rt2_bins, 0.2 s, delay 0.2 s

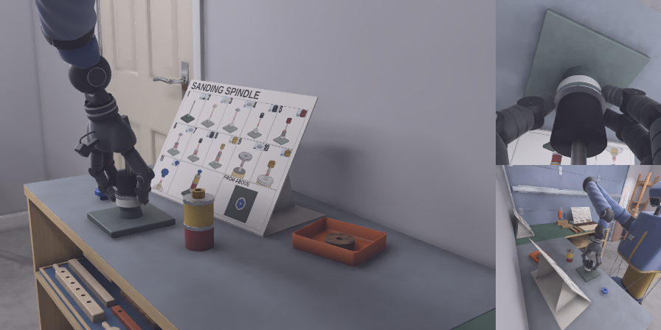R 615 148 69, 23 21 -95, -66 75 0, 49, tips 0 -37 176, 15 35 178, -15 35 178. Base. Camera 592 -1005 425, 22 94 -26, 97 -23 1

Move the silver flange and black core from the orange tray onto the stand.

0 128 128 128 128 128 128 160 128 126 128 128 131 128 128 131 128 128 128 128
